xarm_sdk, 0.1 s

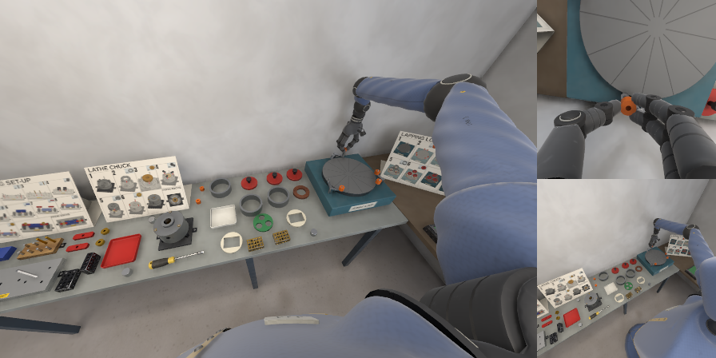R 917 -673 180, -1 2 -100, -11 99 2, 13, tips 0 -19 176, 15 17 178, -15 16 177. Base. Head -12 46. Camera 139 -26 847, 67 -14 -72, -21 -98 0
arm.set_servo_cartesian([916.8, -673.0, 179.8, 179.1, -0.3, -173.5])
arm.set_gripper_position(72)
arm.move_thumb(0.0, -19.1, 175.6)
arm.move_index(15.2, 17.1, 178.2)
arm.move_middle(-15.2, 15.6, 177.4)
base.move(0.0, 0.0, 0.0)
head.move(-12.1, 46.0)

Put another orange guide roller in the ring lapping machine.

arm.set_servo_cartesian([919.7, -675.7, 176.7, 179.8, 0.2, -173.6])
arm.set_gripper_position(0)
arm.move_thumb(0.0, -6.3, 170.6)
arm.move_index(15.2, 4.2, 173.2)
arm.move_middle(-15.2, 8.4, 174.8)
head.move(-11.9, 46.1)
